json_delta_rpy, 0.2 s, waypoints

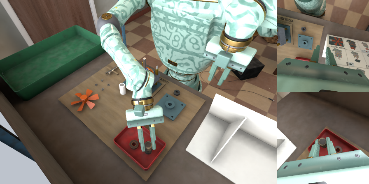R 618 202 877, 46 54 -70, 77 -64 1, 23. L 355 261 1010, 1 0 -100, -1 100 0, 21. Base. Camera 777 320 1375, -47 -44 -76, -66 75 -3

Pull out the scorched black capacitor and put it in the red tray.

{"right": {"position": {"x": -0.3, "y": -0.6, "z": -2.6}, "grip": 0.00}, "left": {"position": {"x": -0.1, "y": -0.1, "z": 0.0}}}
